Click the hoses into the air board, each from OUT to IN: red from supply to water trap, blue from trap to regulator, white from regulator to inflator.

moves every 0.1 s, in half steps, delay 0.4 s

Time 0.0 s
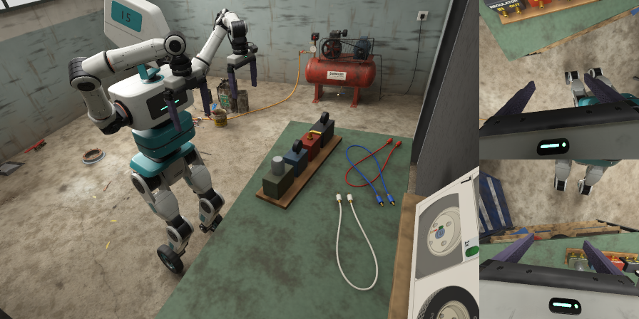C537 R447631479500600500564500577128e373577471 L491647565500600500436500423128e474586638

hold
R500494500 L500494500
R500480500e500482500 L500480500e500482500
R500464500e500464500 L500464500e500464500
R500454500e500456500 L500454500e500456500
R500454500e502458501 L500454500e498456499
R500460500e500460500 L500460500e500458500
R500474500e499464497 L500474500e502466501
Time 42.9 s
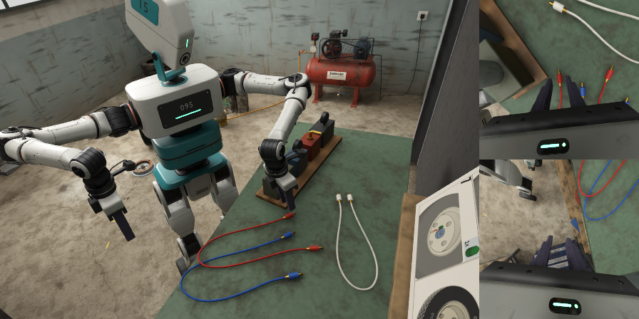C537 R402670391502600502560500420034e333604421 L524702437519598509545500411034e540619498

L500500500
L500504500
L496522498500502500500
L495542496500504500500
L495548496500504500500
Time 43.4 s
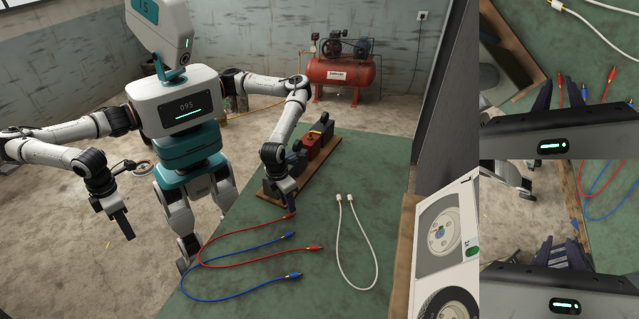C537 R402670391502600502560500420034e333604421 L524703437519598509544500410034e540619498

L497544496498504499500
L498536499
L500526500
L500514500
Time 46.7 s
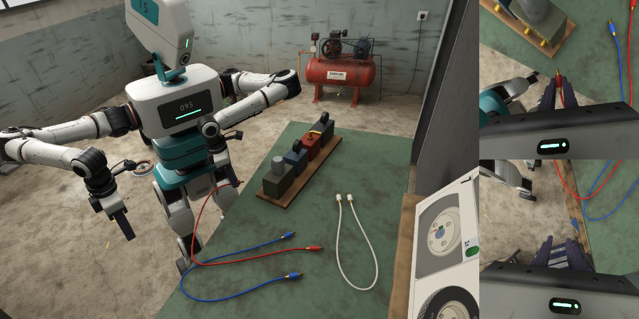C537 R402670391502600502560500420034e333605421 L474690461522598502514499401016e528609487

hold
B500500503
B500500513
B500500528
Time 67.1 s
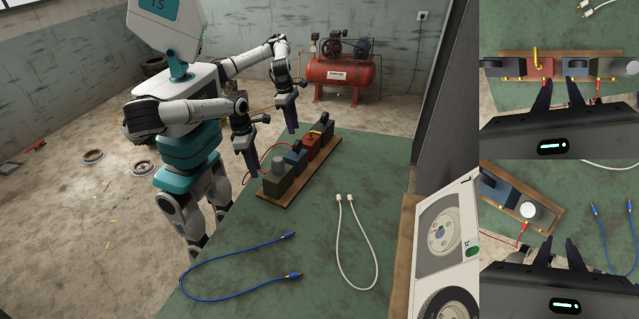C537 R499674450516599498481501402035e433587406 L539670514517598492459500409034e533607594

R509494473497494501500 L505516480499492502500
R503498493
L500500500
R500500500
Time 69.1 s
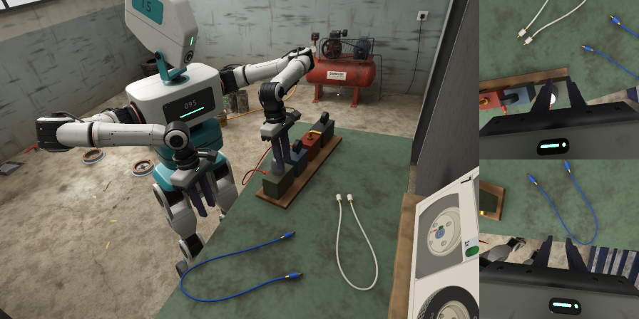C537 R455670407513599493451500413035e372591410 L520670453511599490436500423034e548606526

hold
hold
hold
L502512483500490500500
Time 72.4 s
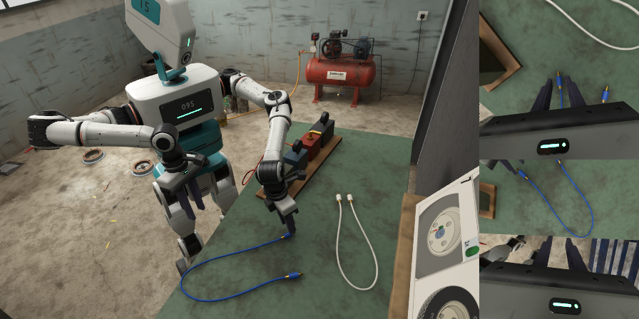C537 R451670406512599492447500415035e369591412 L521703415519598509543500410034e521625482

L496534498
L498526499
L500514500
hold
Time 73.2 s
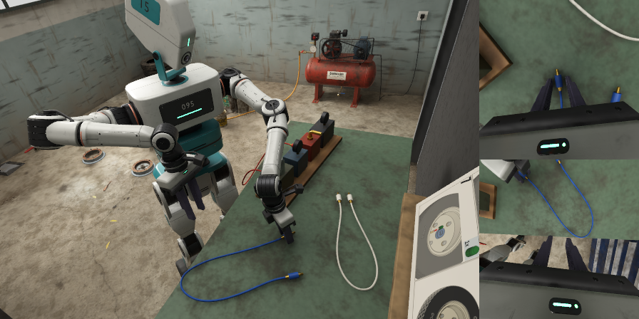C537 R451670406512599492447500415035e369591412 L520716415519598508542500409034e518632481

hold
hold
hold
hold
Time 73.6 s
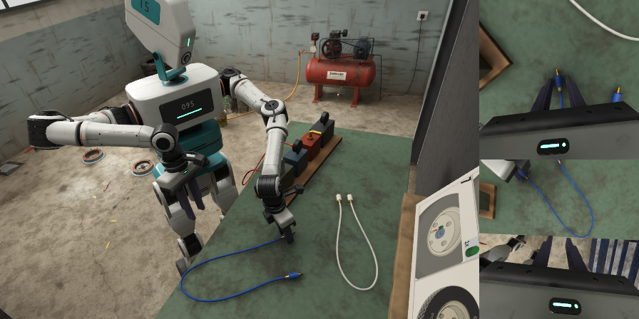C537 R451670406512599492447500415035e369591412 L520716415519598509543500409034e518632481

hold
L498486504
L497454507
L486428515500506500500
L467420535500520500500
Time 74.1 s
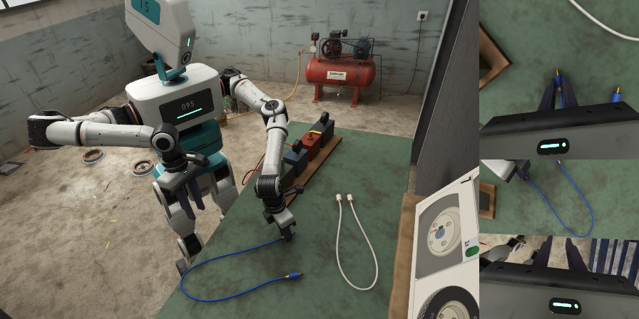C537 R451670406512599492447500415035e369591412 L520716414519598509542500409016e518632481

L455430552500530500500e545442535
L448446562502534501500e538446536
L446460563504536502500e529458532
L446468561502538501500e525472527
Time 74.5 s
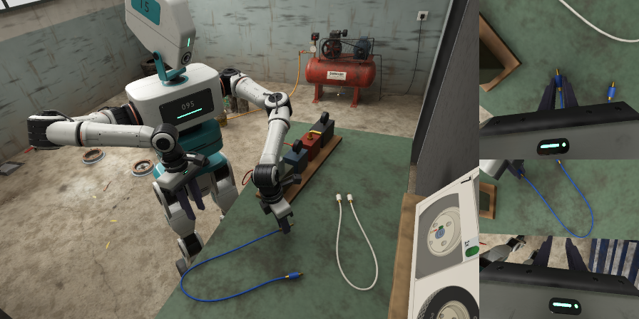C537 R451670406512599492447500415035e369591412 L516703418520598507536499407016e524623485

L445470558502538501500
L446470556502538501500
L445466554502538501500
L444462553502538501500
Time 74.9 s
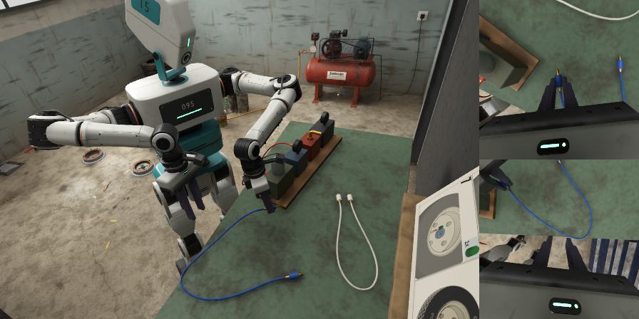C537 R451670406512599492447500415035e369591412 L504693432521598501509499400016e532613492

L444458551502536501500
L444454548503534499500
L449454542503528499500
L458460533502520501500
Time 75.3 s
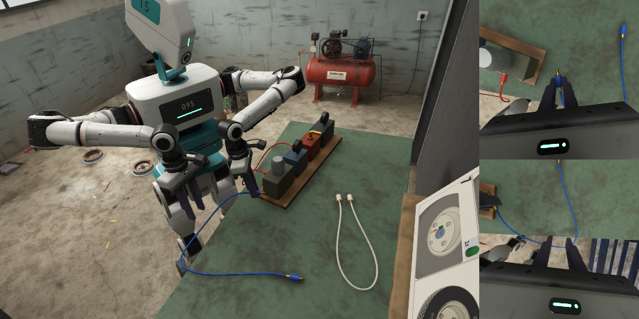C537 R451670406512599492447500415035e369591412 L492685444521598495480499402016e534608496

L472474522502512501500
L487490509
hold
hold
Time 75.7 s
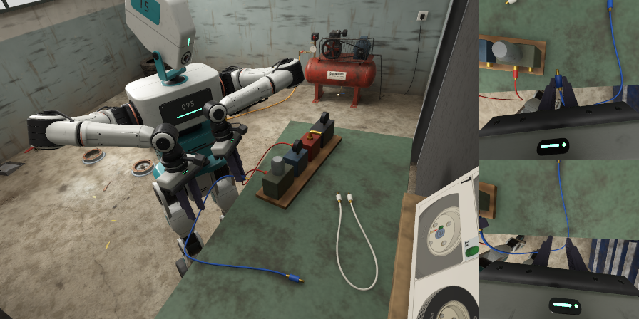C537 R451670406512599492447500415035e369591412 L482676453520598491460500408016e533602497

L500500500
B500500503
B500500511
B500500523
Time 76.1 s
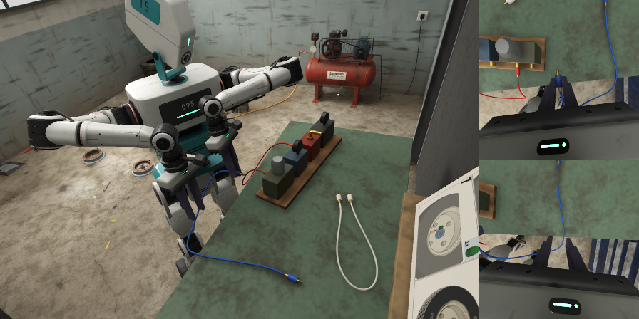C537 R451670406512599492447500415035e369591412 L480674454519598491458500409016e532601497

R502500501 L502500501 B500500535
R504500502 B500500546
L502500501 B500500555
L502500501 B500500563
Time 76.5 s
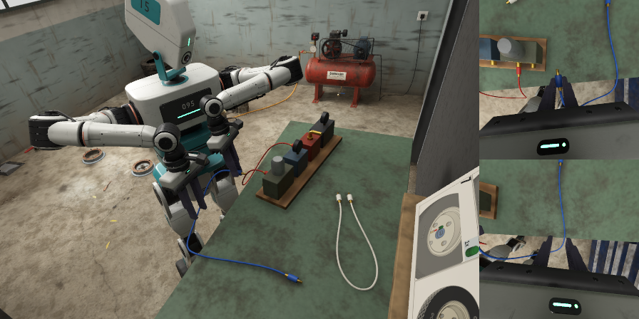C537 R455670407513599493450500413035e373591410 L482674456520598492461500408016e533601501

B500500569
B500500573
B500500575
R502500501 B500500576
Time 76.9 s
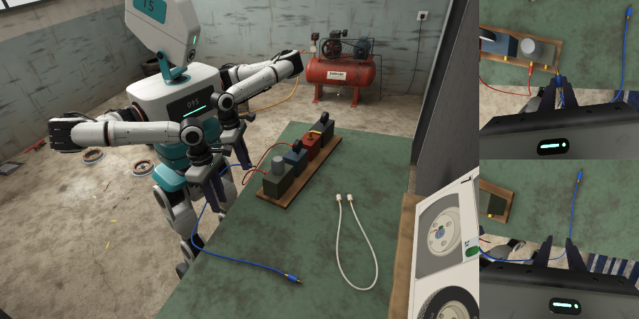C537 R474670414514599495465500406035e392591404 L493674467521598495477500403016e535601519

B500500575
B500500571
B500500565
R498500499 B500500558
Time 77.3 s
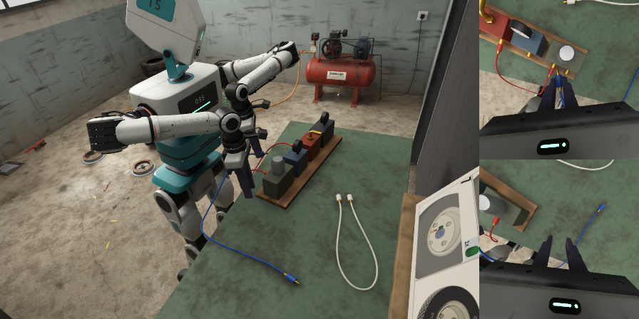C537 R498670429514599498487500401035e421591401 L504674485521598500500500400016e534602546

B500500549
B500500539
B500500527
R499500497 B500500516
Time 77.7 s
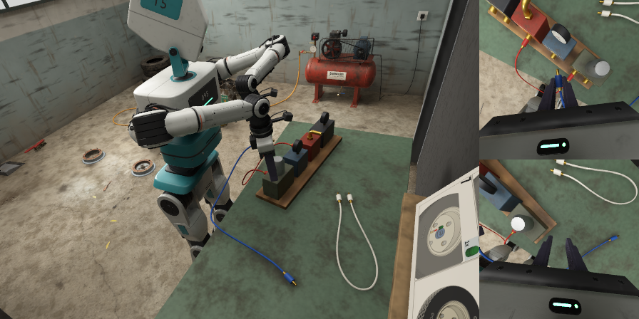C537 R516670447514599501508500400035e446591403 L510674503521598504520500402016e527602568

R497500496 L499500497
hold
hold
hold
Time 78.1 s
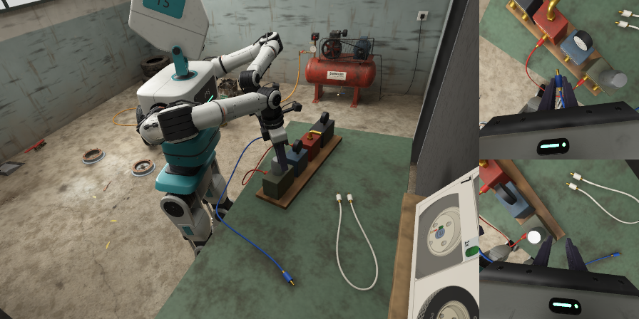C537 R522670456514599502516500401035e456591406 L512674511520598506529500404016e523602578

hold
R496510471500510500500
R491522440501520498500
R488528423501530498500
R487528421501536498500
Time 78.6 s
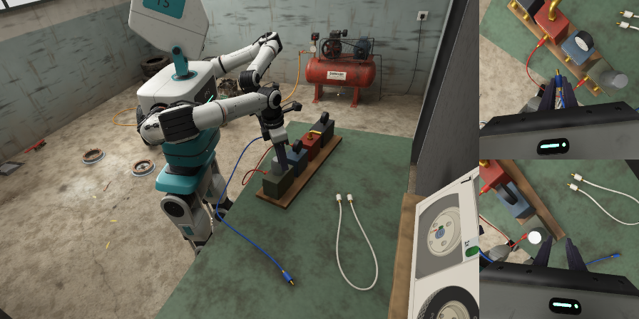C537 R522670456514599502517500401035e456591406 L512674511520598506529500404016e523602577

R489528421498538499500
R489526426498538499500
R488526428499538497500e467530475
R489524430499538497500e471532477
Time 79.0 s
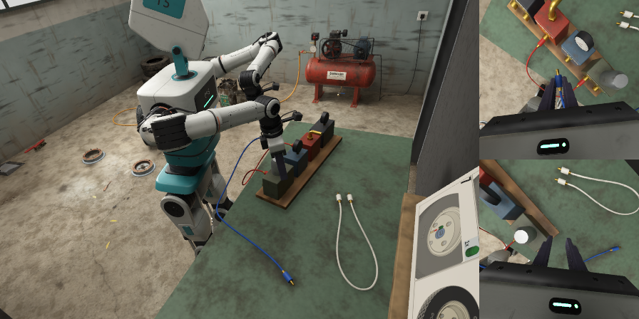C537 R520674443516599500499500400035e448595399 L512674511520598506529500404016e523602577

R490524433498538499500e476526482
R492522434498536499500e477530482
R490524433498536499500
R488524432496538498500
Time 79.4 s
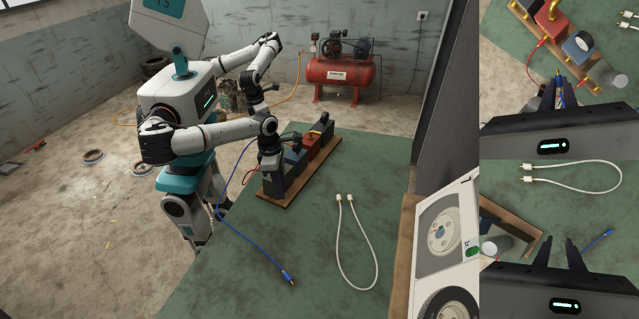C537 R518680426516599496470501404035e441602393 L512674511520598506529500404016e523602577

R489524430496538498500
R487526430498538499500
R489530426498538499500e483532490
R488534423498538499500e486532491
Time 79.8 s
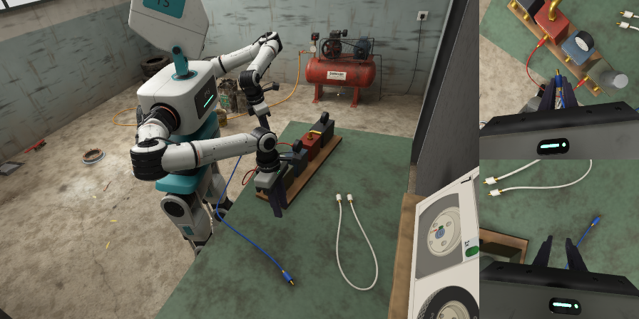C537 R515686412515598490445500417035e436607390 L512674511520598506529500404016e523601577

R491540427498534499500e489518495
R495544436496528498500
R499544455496516498500
R503538475498506499500
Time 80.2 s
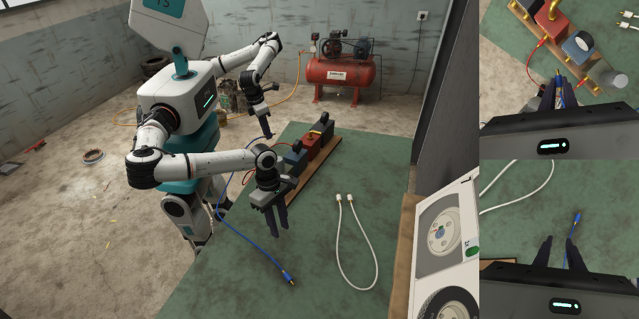C537 R513692396512598485423500436035e432613388 L512674511520598506529500404016e523602577

R503522488
R502508496
hold
hold
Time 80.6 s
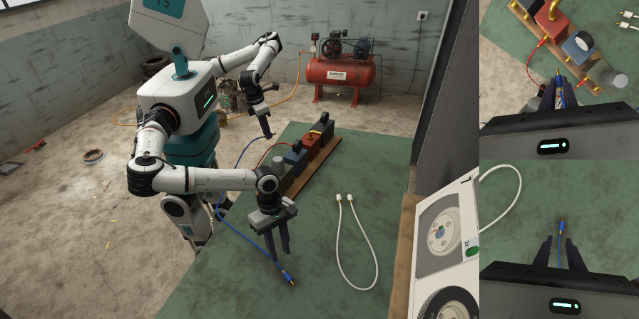C537 R512701384510598482413500451035e433616388 L512674511520598506529500404016e523601577

R509518486
R517536473501500498500
R517544473
R512544479
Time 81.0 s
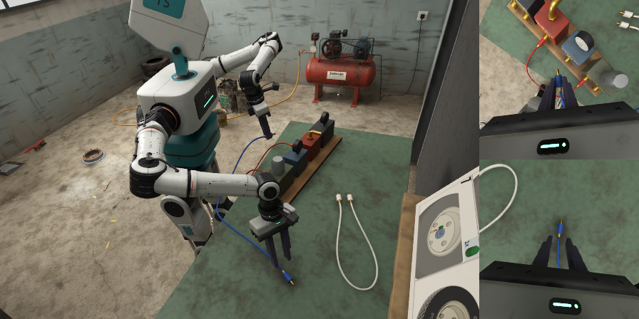C537 R512703383510598482413500451035e434616388 L512674511520598506529500404016e523602577

R507538490
R502528496
R501514498
hold
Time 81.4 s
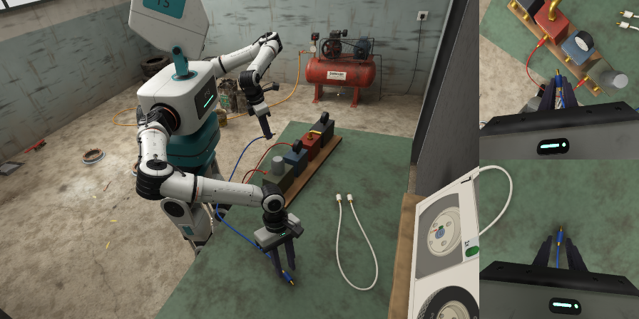C537 R515712377510598482413500451035e438619389 L512674511520598506529500404016e523602577

hold
hold
R500504500500500500466
hold
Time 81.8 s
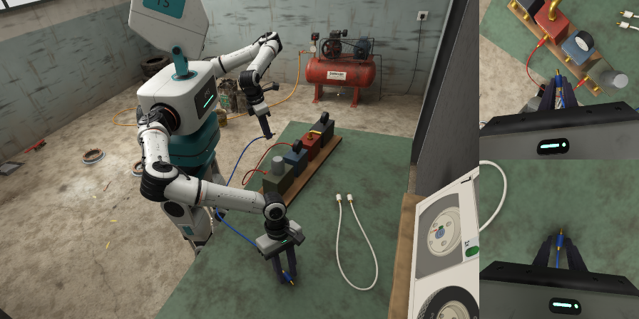C537 R516716377510598482413500451035e439621389 L512674511520598506529500404016e523601577

hold
hold
hold
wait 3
R499486502 L506500501500504500500
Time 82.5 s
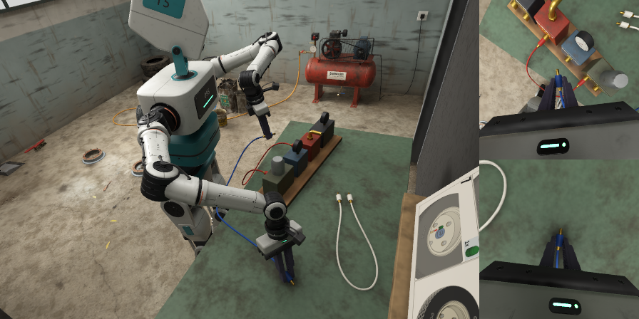C537 R516716377510598482413500451017e440620389 L512674511520598506529500404016e523602577

R498456504 L516502503500510500500
R494430522 L525504508500514500500
R485424550500496500500 L529504509500518500500
R478438574499492502500 L530502508500522500500
R475456590499490502500 L528502507500524500500
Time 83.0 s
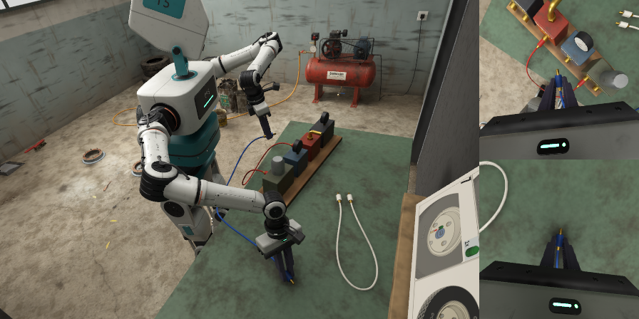C537 R516712377511598482413500451017e438619389 L513675511520598506525500403016e523602579

R470472599502490501500 L529504505498524499500
R469482602502490501500 L528504507500524500500
R470488605502488501500e509486504 L525502508500524500500
R471494606501488503500 L526502506500524500500
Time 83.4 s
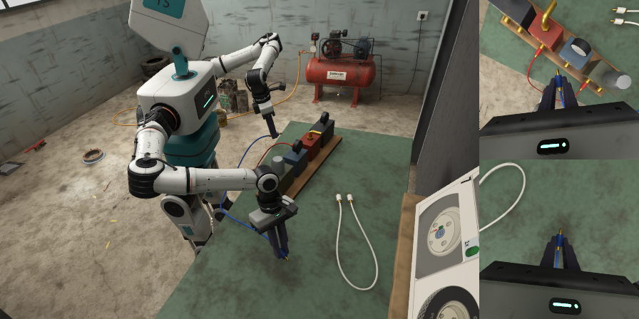C537 R511698392512598482416500447017e432615388 L520675513521598502510500400016e523604584

R470498605501488503500 L526504506500524500500
R470500605502486501500 L526504506501524498500
R470502605502486501500 L524502505501524498500
R470504605502486501500e554480521 L523502507500524500500
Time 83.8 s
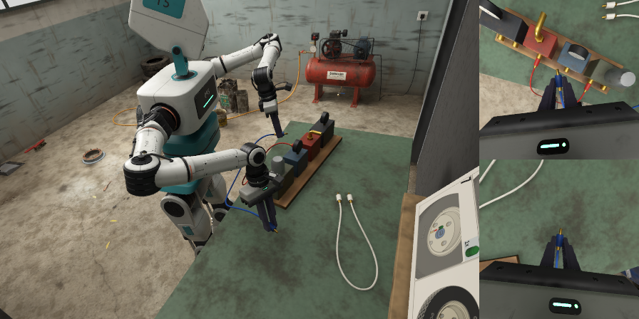C537 R505695414514598483420500440017e433613388 L526676514521598498491500400016e523607590

R470506605502486501500e564478528 L525504508499524502500
R470508605502486501500e573482537 L526504506500524500500
R470512605502488501500 L527504504500524500500
R470514603502488501500 L527508504500524500500
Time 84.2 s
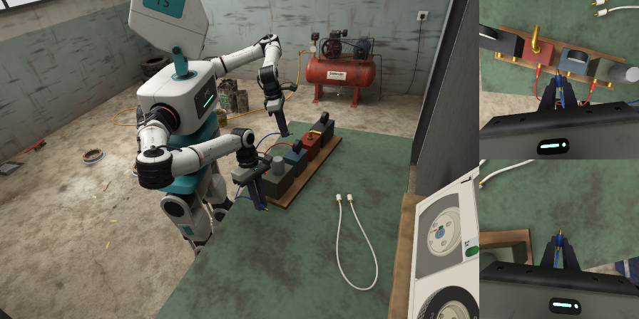C537 R498695437515598484427500432017e443610391 L531677516520598495473501404016e523609594

R472514604502488501500 L526510501500524500500
R475518603502490501500 L525512499500522500500
R481524595502490501500e583508586 L525514494498518499500
R492530581502492501500 L523518493498516499500
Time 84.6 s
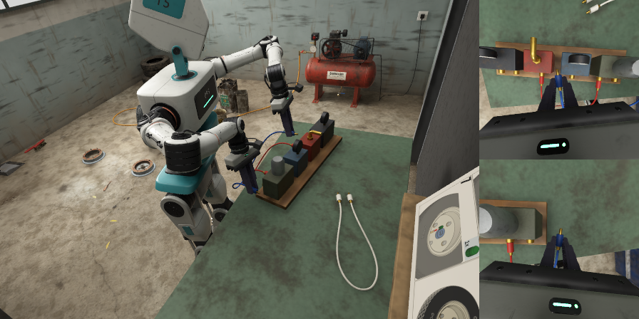C537 R492697460517598486434500425017e461607402 L537678517518598491455500411016e523611598

R508530553502494501500 L522518491501510498500
R523528518 L519518489501504498500
R522520495 L511514490
R512510493
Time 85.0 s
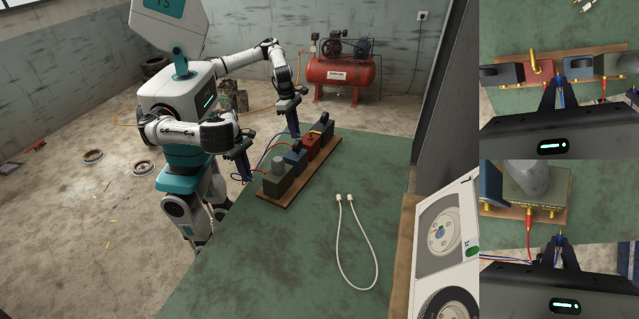C537 R488702481517598487439500421017e479609420 L542681516517598488442500418016e523614599

hold
L499500502
hold
hold
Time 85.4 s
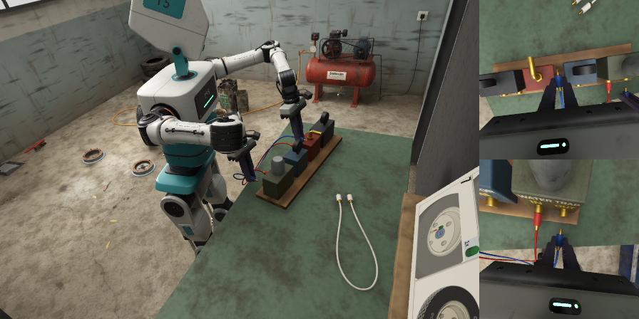C537 R491707483517598488440500420017e481613421 L545684514517598488441500419016e524616597

R509498491 L500510500
R519498483501500503500 L500520500501500503500
R522500482 L500522500
R520500485 L500520500
R516500490 L500518500
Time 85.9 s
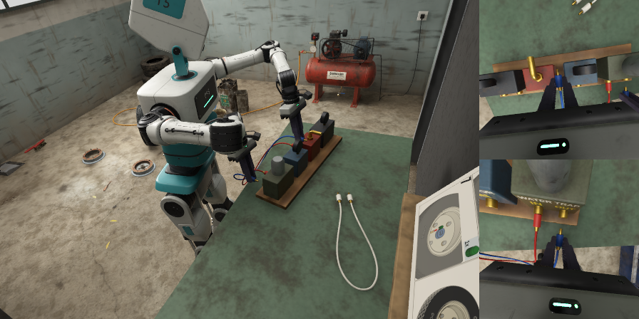C537 R492707482517598488440500420017e481613421 L545684514517598488441500419016e524616597

R511500490 L500516500
R511500492 L500518500
R511500492 L502522501
hold
